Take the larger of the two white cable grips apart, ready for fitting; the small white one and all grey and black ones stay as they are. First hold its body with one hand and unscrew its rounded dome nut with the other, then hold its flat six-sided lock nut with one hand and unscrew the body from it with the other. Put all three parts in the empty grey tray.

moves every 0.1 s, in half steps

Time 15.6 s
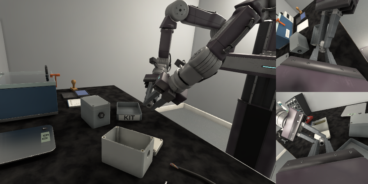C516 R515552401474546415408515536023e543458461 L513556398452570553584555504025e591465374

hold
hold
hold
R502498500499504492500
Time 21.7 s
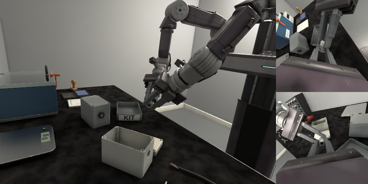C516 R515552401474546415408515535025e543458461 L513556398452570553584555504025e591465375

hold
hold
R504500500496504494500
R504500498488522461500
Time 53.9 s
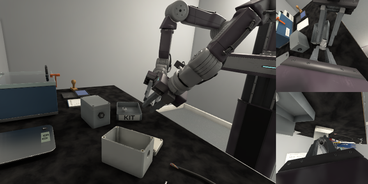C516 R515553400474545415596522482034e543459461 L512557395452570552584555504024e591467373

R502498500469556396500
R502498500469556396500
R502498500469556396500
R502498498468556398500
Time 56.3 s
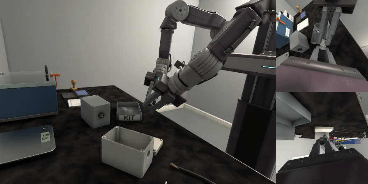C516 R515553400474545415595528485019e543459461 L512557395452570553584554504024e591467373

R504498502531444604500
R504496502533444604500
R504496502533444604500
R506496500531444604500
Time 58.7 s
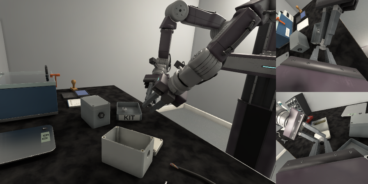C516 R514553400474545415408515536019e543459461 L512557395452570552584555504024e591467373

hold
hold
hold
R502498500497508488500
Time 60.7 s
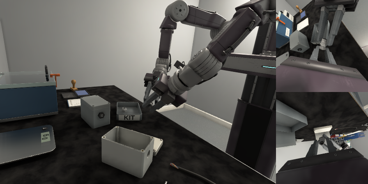C516 R515553400474546415594492467034e543458461 L512557395452570552584555504024e591467373

R502498498472550408500
R502498500475544418500
R504500500485526453500
hold
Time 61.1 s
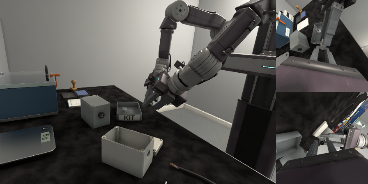C516 R515553400474546415569447450034e543459461 L512557395452570552584555504024e591467373

hold
R502496500500500500466
hold
hold
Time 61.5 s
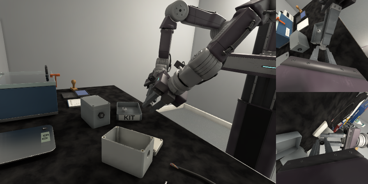C516 R515553401474545415568447450019e543459461 L512557395452570552584555504024e591467373

hold
R502498498503494512500
R502498500513476545500
R504498500523458578500
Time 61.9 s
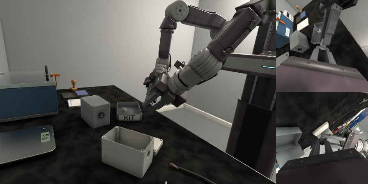C516 R515553401474545415583466457019e543459461 L512557395452570552584555504024e591467373

R504498500528452592500
R504498500528450594500
R504498500528450594500
R502498500528450594500
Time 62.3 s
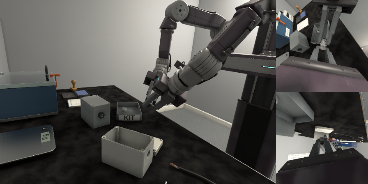C516 R515553401474545415593536491019e543459461 L512557395452570552584555504024e591467373

R504498500528450592500
R504496500528450594500
R504496500528450594500 L502498500
R504498500528450594500
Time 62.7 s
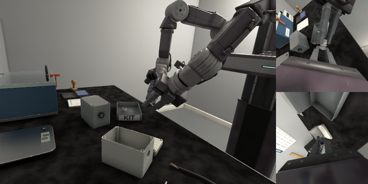C516 R515553401474546415546583531019e543458461 L512557395452570552584555503024e591467373

R504498500528450594500
R504498502528450592500
R504496502528450592500
R504496500528448594500
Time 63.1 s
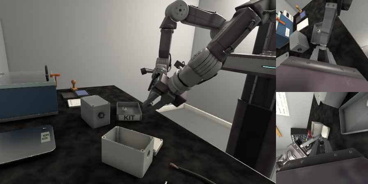C516 R515553401474546415471580552019e543458461 L512557395452570552584555504024e591467374

R506496500528448594500
R506498500528450594500
R504498502528450594500
R504498502525456582500
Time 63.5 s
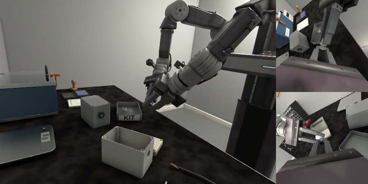C516 R515552401474545415414529542019e543458461 L512557395452570552584555504024e591467373

R504498502515474547500
R504498500
hold
R502498498500500500500
R502496500
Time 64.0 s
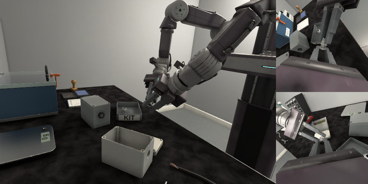C516 R515552401474546415408515536019e543458461 L512557395452570552584555504024e591467373

R504494506500498498500
R505492514500496494500
R503490520499492482500
R500490524502488470500
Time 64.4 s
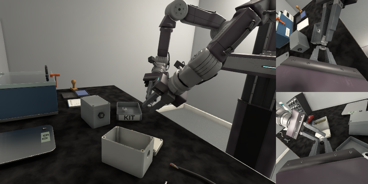C516 R515551404479547414408521534019e543457464 L512557395452570552584555504024e591467373

R496492526506484462500
R494496528513482457500
R492498530521484455500
R492500532531488456500
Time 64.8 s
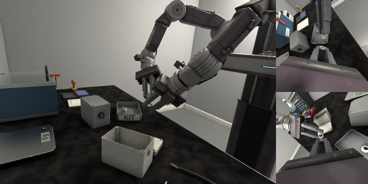C516 R513550410505556417415546526019e543457468 L512557395452570552584555504024e591467373

R490502535541494461500
R487504539548500465500
R481508543554506473500
R479510545557512482500
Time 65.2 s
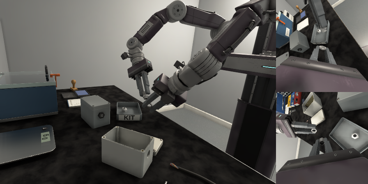C516 R510551418523576440428555542019e543458465 L512557395452570552584555504024e591467373

R477512543559518494500
R475512543556524506500
R473512542551530515500
R473514540547532523500
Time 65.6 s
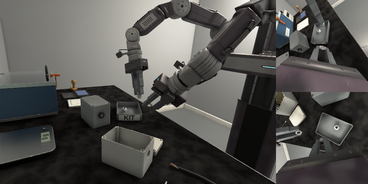C516 R503554428514595471437531571019e545453459 L512557395452570552584555504024e591467373

R474516536538532529500
R478520531528530530500
R485526521518522525500
R493532512511514517500
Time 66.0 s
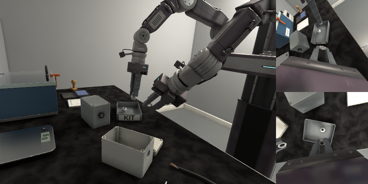C516 R497559434491599491451503587019e549448454 L512557395452570552584555504024e591467373

R500538506
R502542502
R502542500
R502536498
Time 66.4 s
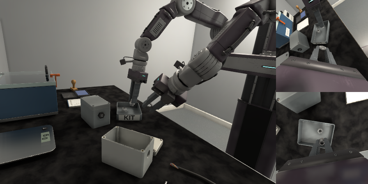C516 R497568435488599494453500588019e547454453 L512557395452570552584555504024e591467373

R502526498
R504514500
R504506500
R502500500500500500511
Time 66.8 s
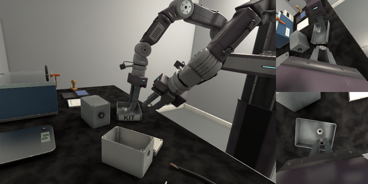C516 R497572435488599493453500588019e546457453 L512557395452570552584555504024e591467373

hold
hold
hold
hold
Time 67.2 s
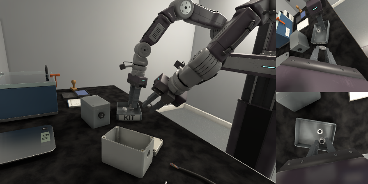C516 R496572435488599493453500588030e546457453 L512557395452570552584555504024e591467373

hold
hold
R504484500
R504470500 L502498500498500502500
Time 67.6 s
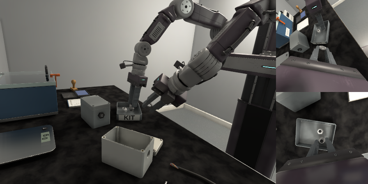C516 R496570435488599493453500588030e546456453 L512557395452570552584555504024e591467373

R506448502500502502500 L500496506490508505500
R505432508500504502509 L495494514479520511500
R502422528500510502500 L488492525465536520500
R501422548498518504523 L482492535450548529500
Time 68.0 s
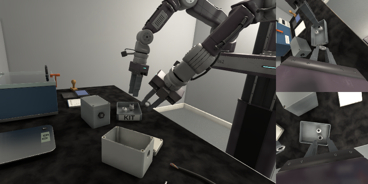C516 R497556438485599494458500591052e550445455 L510556399453575547576561477024e591466377

R498424570498528506500 L477494543442556534500
R497428584497534508512 L475496545438560536500
R496430588497534508500 L473498542438562536500
R497436582499532508505 L473500542438564536500
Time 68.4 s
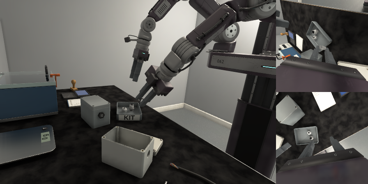C516 R495541456478598495480500598070e556432465 L503556408451581533537553424024e589464388

R498450562500526506500 L473504542440564536500
R499466540500518504500 L471508540442562536500
R501484520 L473514538444560534500
R502494506 L476516537448554533500
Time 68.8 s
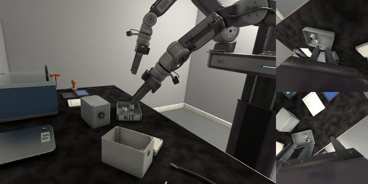C516 R495535463475597497490500600070e560427469 L497559417443579522486517403024e588467397

L480522529460540526500
L485528519475526516500
L491536509490512507500
L496538504
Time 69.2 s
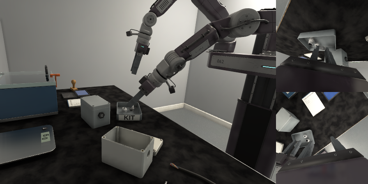C516 R495535463476597498490500600070e560427469 L494566421439577520469500405024e588476402

L498538502
L498536500500500502500
L498526500
L500516500
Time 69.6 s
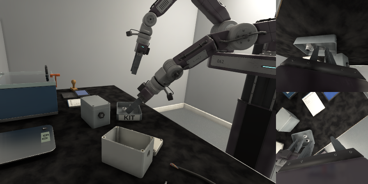C516 R495535463476597498490500600070e560427469 L493573421438576520469499405024e589487402

L502506500
L504500498500500500510
L504496498500500500507
hold
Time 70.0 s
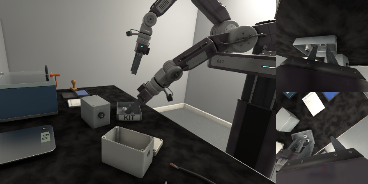C516 R495535463476597498490500600070e560427469 L493573421439576520469499405031e590489402

hold
hold
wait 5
L506484498
L508470499
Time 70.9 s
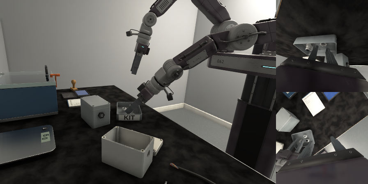C516 R495535463476597498490500600070e560427469 L493572421438576520469499405031e589487402

L512448497
L518432493500500500508
L527418486
L535414478500500498521
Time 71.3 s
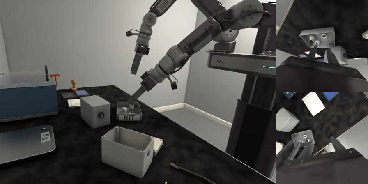C516 R495535463476597497490500600070e560427469 L496557420438576520469499405052e589469401

L544410469
L550408463500500500513
L553408461
L550416463500500500504
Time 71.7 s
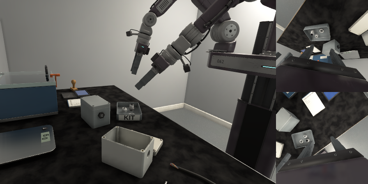C516 R495535463476597497490500600070e560427469 L505538412438576519469499405070e594446397

L542436473
L529458482
L517480491
L508494497
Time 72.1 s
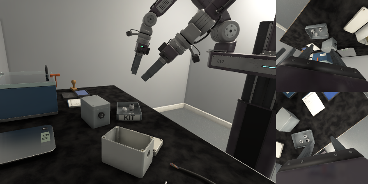C516 R495535463476597498490500600070e559427469 L509530409438576519469499405069e600436395

hold
hold
hold
hold
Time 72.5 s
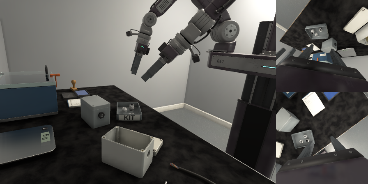C516 R495535463476597498490500600070e560427469 L509530409438576519469499405069e600436395

hold
hold
hold
hold
